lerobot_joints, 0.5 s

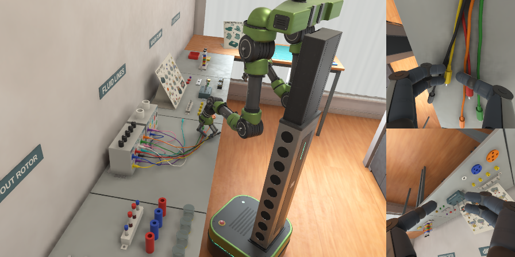R joints 16 -16 141 -30 -97 -95, 398 -339 1087, 47 6 -88, 17 97 16, 47, tips 0 -33 130, 12 32 131, -12 31 130. L joints -24 -14 104 -18 -71 -140, 354 119 856, -24 -1 -97, 94 23 -24, 17, tips 0 17 129, 12 -17 130, -12 -17 130. Torso joints 758. Base. Camera -547 1418 1895, 52 -67 -53, -76 -65 7
{"right_j1.pos": 15.6, "right_j2.pos": -16.4, "right_j3.pos": 141.4, "right_j4.pos": -29.6, "right_j5.pos": -96.8, "right_j6.pos": -95.2, "right_grip.pos": 37, "right_thumb_x.pos": 0.0, "right_thumb_y.pos": -32.5, "right_thumb_z.pos": 129.6, "right_index_x.pos": 11.5, "right_index_y.pos": 31.5, "right_index_z.pos": 130.8, "right_middle_x.pos": -11.5, "right_middle_y.pos": 31.4, "right_middle_z.pos": 130.4, "left_j1.pos": -24.0, "left_j2.pos": -14.3, "left_j3.pos": 104.3, "left_j4.pos": -18.5, "left_j5.pos": -70.9, "left_j6.pos": -140.4, "left_grip.pos": 13, "left_thumb_x.pos": 0.0, "left_thumb_y.pos": 17.3, "left_thumb_z.pos": 129.1, "left_index_x.pos": 11.5, "left_index_y.pos": -16.5, "left_index_z.pos": 130.2, "left_middle_x.pos": -11.5, "left_middle_y.pos": -16.5, "left_middle_z.pos": 130.4, "t1.pos": 758.4, "forward.pos": 0.0, "left.pos": 0.0, "turn_left.pos": 0.0}

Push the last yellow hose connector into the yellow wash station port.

{"right_j1.pos": 15.5, "right_j2.pos": -16.4, "right_j3.pos": 141.4, "right_j4.pos": -29.6, "right_j5.pos": -96.8, "right_j6.pos": -95.2, "right_grip.pos": 38, "right_thumb_x.pos": 0.0, "right_thumb_y.pos": -33.3, "right_thumb_z.pos": 129.4, "right_index_x.pos": 11.5, "right_index_y.pos": 31.6, "right_index_z.pos": 130.7, "right_middle_x.pos": -11.5, "right_middle_y.pos": 31.5, "right_middle_z.pos": 130.3, "left_j1.pos": -22.7, "left_j2.pos": -12.7, "left_j3.pos": 102.9, "left_j4.pos": -19.3, "left_j5.pos": -72.0, "left_j6.pos": -137.9, "left_grip.pos": 14, "left_thumb_x.pos": 0.0, "left_thumb_y.pos": 18.0, "left_thumb_z.pos": 129.5, "left_index_x.pos": 11.5, "left_index_y.pos": -16.4, "left_index_z.pos": 130.3, "left_middle_x.pos": -11.5, "left_middle_y.pos": -17.2, "left_middle_z.pos": 130.1, "t1.pos": 758.3, "forward.pos": -0.1, "left.pos": -0.1, "turn_left.pos": 0.0}
